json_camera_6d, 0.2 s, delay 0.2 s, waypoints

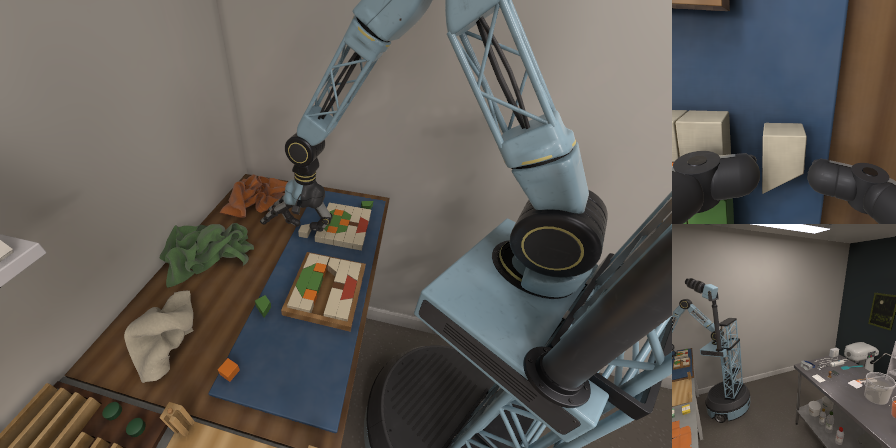R -98 7 974, -7 74 66, -97 -22 14, 30, tips 0 -28 158, 30 124 157, 0 26 160, -30 124 157. Camera 687, 3 -76 -65
{"arm": {"position": [-0.098, 0.007, 0.974], "rotation": [-0.246, 0.632, -0.735, -0.967, -0.216, 0.138], "gripper": 0.030, "thumb": [0.000, -0.028, 0.158], "index": [0.030, 0.124, 0.157], "middle": [0.000, 0.026, 0.160], "ring": [-0.030, 0.124, 0.157]}}

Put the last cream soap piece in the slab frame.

{"arm": {"position": [-0.098, 0.012, 0.978], "rotation": [-0.261, 0.627, -0.734, -0.963, -0.222, 0.153], "gripper": 0.030, "thumb": [0.000, -0.028, 0.158], "index": [0.030, 0.124, 0.157], "middle": [0.000, 0.026, 0.160], "ring": [-0.030, 0.124, 0.158]}}
